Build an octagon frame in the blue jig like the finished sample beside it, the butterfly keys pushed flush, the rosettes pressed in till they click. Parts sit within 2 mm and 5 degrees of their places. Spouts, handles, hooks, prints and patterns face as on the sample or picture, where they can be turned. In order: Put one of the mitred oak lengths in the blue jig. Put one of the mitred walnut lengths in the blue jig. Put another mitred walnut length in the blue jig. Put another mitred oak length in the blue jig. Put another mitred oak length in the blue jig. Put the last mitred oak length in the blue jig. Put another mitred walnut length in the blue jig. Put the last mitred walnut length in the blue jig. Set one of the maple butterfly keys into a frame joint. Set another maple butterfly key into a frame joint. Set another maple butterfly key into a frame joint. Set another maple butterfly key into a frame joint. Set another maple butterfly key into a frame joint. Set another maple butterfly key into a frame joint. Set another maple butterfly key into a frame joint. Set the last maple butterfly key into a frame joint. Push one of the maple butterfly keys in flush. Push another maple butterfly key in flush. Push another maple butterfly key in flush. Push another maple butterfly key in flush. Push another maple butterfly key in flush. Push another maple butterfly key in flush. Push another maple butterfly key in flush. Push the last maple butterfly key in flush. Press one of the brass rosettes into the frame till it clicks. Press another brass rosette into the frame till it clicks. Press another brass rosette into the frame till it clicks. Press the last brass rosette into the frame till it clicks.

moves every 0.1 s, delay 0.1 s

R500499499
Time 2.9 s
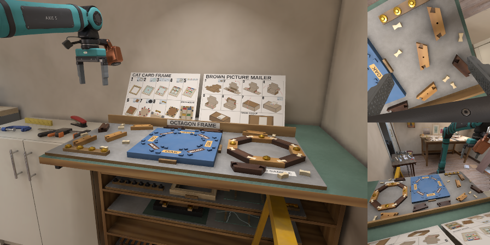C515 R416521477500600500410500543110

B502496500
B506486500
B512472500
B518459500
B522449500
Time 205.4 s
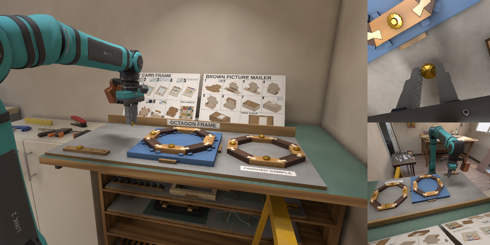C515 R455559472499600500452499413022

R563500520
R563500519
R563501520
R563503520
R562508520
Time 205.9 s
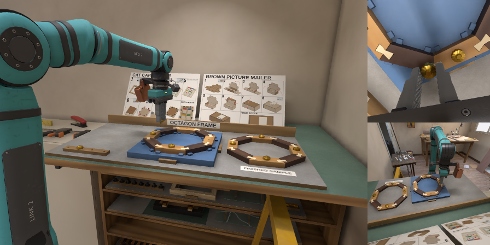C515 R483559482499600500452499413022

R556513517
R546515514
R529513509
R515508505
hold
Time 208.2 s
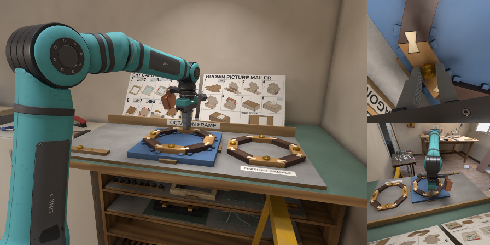C515 R507569491500600501452501413022

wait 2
R500503499
R500499499500500501510
R500499499500500501509
R499498499
hold
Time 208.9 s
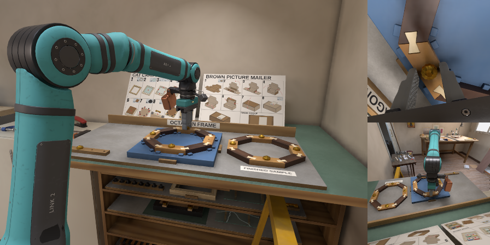C515 R507569491499600501452500412031

R499497499
R499495499
R498491499
R493484496
R484479493500500500503
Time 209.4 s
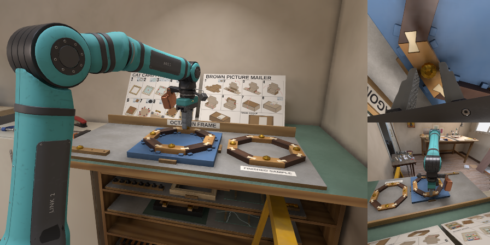C515 R507568491499600501452500412031

R469481487
R454487481
R443494477
R439497475
R438499475
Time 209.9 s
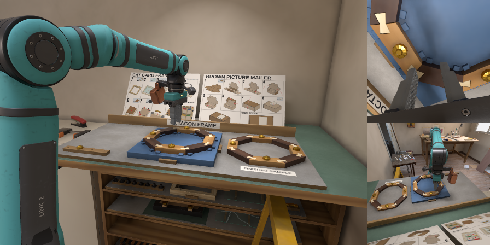C515 R493562484499600501452500412034

R438499475500500500500
R438499475
R438499474
R438499474
R437499474
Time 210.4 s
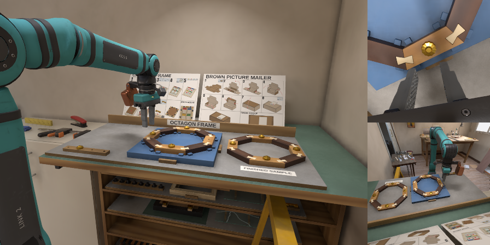C515 R466562473500600501452501412034

R437499475
R437499475
R438499475499500501500
R438500474
R438503474
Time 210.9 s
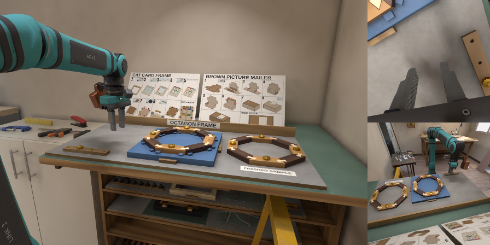C515 R438562461500600501452501412034

R439508475
R445514477
R454517481
R469514487
R483509493
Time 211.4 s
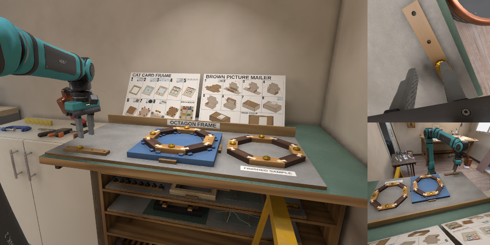C515 R414566451500600500452500412034

R493503497
R498501499
hold
hold
hold
R500504499
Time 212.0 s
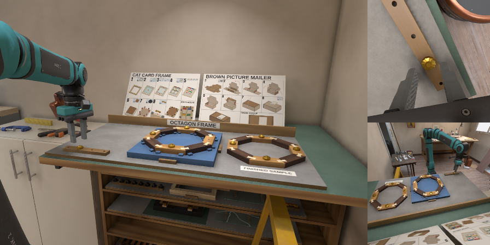C515 R409569449499600500452500412034

R500509499500500499500
R500514499
R500515499
R500513499
R500509499
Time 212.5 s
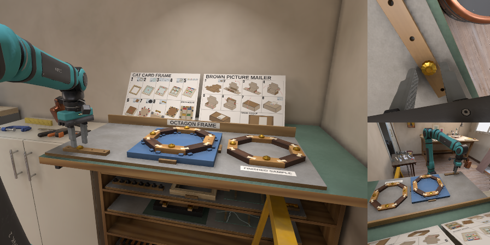C515 R409574449500600500452500412034

hold
hold
hold
R499499499501501500466
hold
R500499499500500500500
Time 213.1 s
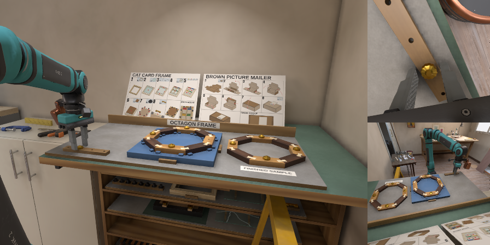C515 R409576449500600500451500413026

hold
R500498499
R500496499
R499493499
R500490499
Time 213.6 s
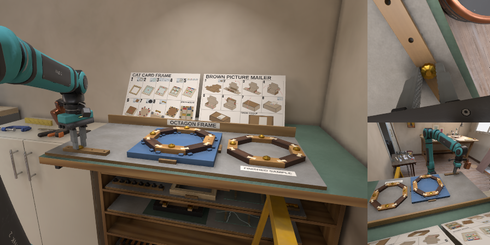C515 R409575449500600500451500413022

R500488499
R500487499
R504483500
R511475500
R525470500
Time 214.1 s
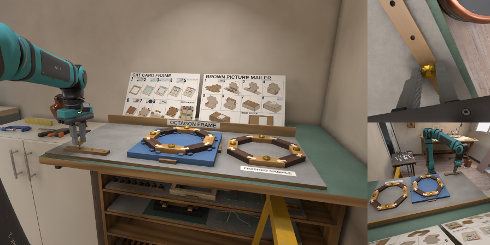C515 R409571449500600500451500413022

R541470501
R555478501
R563488502
R566495502
R567499502
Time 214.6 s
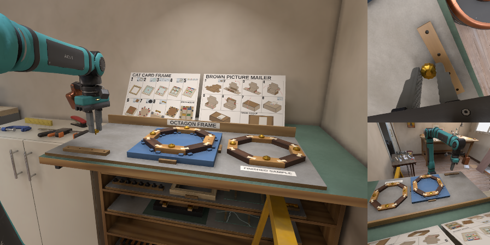C515 R427560450499600500451500413022

R567500502
R568500502
R568500502
R568499502
R567500502
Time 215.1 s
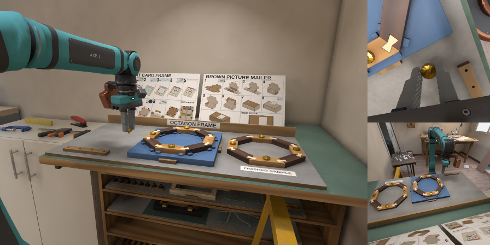C515 R457560452499600500451500413022

R567500502
R568500502
R568500502
R568500502
R567500502
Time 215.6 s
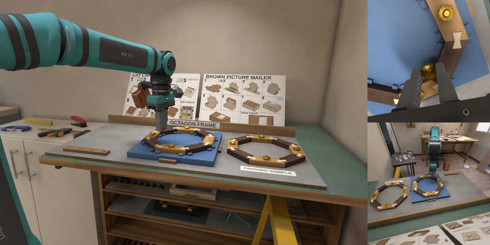C515 R487560454499600500451500413022

R567501502
R567503502
R563507502
R555512502
R541513501
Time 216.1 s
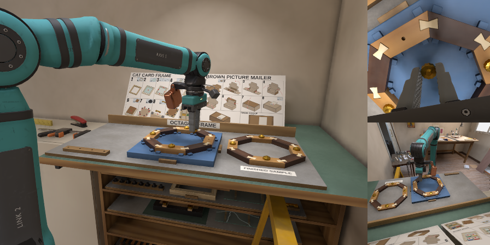C515 R516561456499600500451500413022

R524510501
R511505500
hold
hold
hold
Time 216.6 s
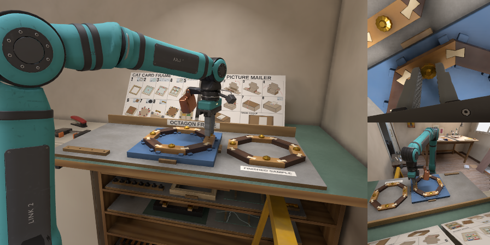C515 R528565456500600500451500413022

hold
hold
hold
R498499500
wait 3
R499500499
R499502499
R499503499
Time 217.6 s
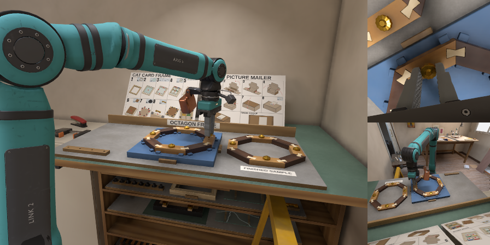C515 R528565456500600500451500413022

R499503500
R499504500
R499504500
R499505499
R499504499
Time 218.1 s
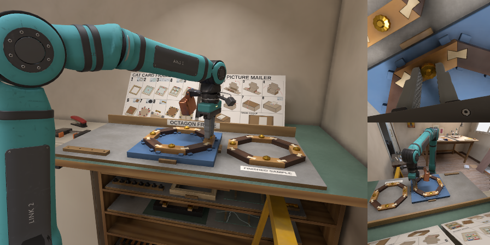C515 R528567457500600500451500413022

hold
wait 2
R499502500
R499505500
R499507500
R499508500
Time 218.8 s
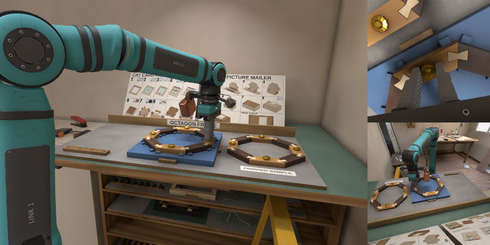C515 R528569456500600500451500413022

hold
R499507500500500501500
hold
hold
R499502499
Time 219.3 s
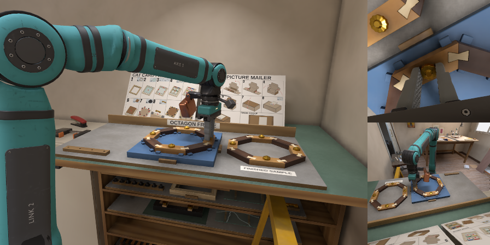C515 R528569456500600500452500413022

R499499499500500500510
R499499499500500500509
hold
hold
R499497500
R499494500
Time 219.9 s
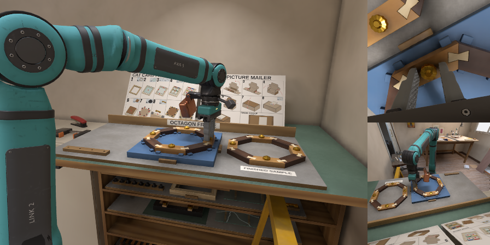C515 R528569456500600500452500413031

R499490500
R499483499
R499476499500500500540
R499467499500500500540
R499461500500500500540
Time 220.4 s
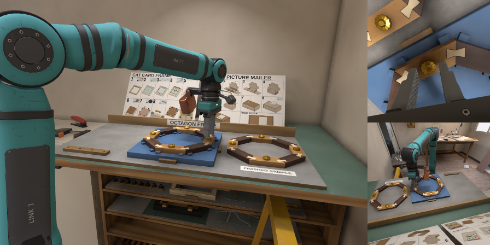C515 R528564456500600500452500413032

R499460500500500500526
R499464500
R499472499
R499481499
R499490499
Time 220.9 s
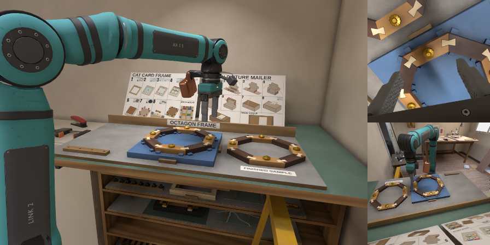C515 R528549457499600500452500413080

hold
hold
hold
hold
hold
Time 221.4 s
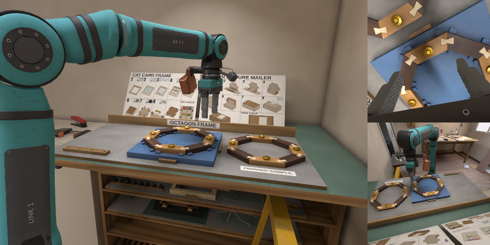C515 R528547456499600500452500413080

hold
hold
hold
hold
hold
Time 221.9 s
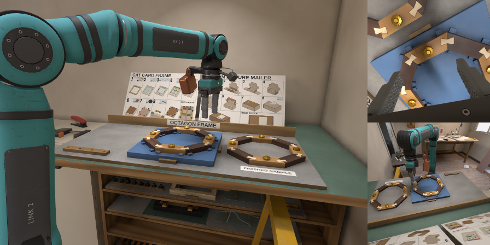C515 R528547456499600500452500413080

done
